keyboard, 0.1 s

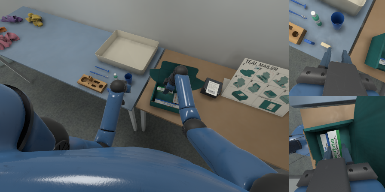R 148 768 475, -23 97 7, 30 0 95, 31. L -128 737 469, 3 86 50, 99 5 -14, 36. Base. Camera 1671, 0 87 49, 100 0 0

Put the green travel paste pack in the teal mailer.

R> f14 x5
